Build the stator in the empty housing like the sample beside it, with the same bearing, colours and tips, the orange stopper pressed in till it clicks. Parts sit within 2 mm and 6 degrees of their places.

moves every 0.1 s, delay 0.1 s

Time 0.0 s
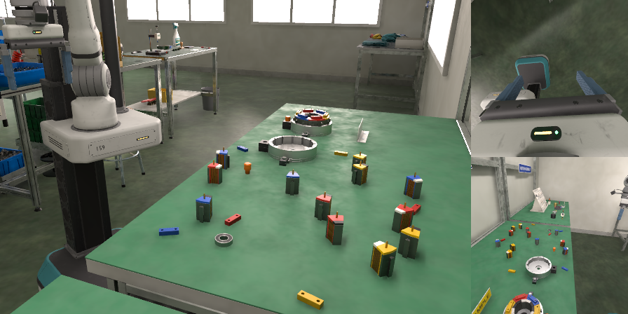C521 R388546473500600499426500433110e381463562

hold
B502500500
B507500500
B513500500
B520500500
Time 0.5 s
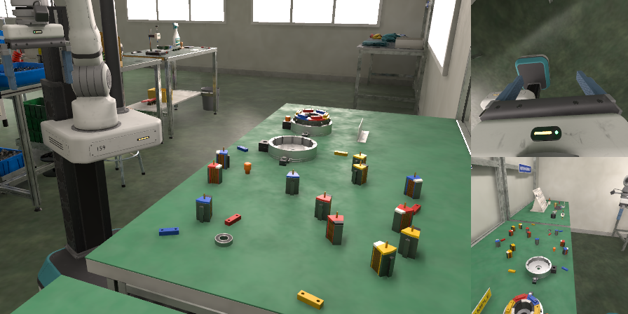C521 R390546471500600499426500433110e382463560

B527500499
B534500499
B539500499
B544500499
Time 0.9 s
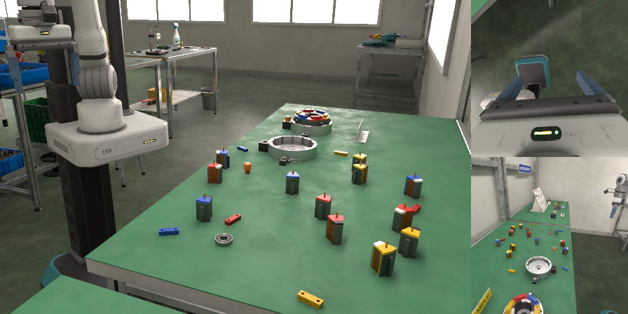C521 R399546461500600499426500433110e391463550

B548500498
B552500498
B554500498
B555500497
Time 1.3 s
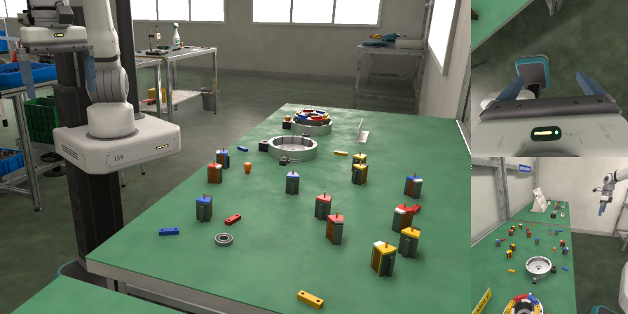C521 R413546446500600499426500433110e405463535

B556499497
B556499497
B554499497
B552499498
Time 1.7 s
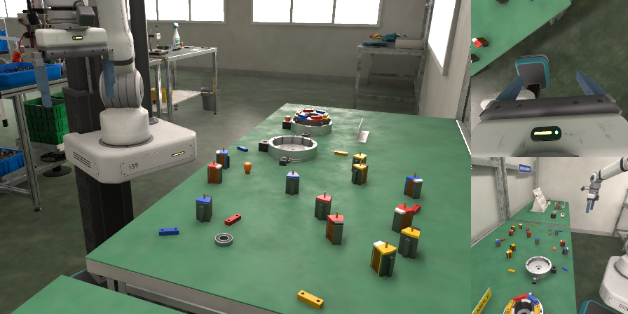C521 R426546431500600499426500433110e416463522

B549499499
B544499500
B539499500
B534499501
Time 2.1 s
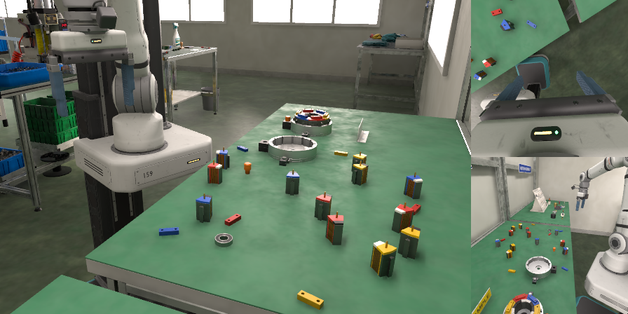C521 R438547416500600499425500434110e429463507

B528499502
B521499502
B514499502
hold
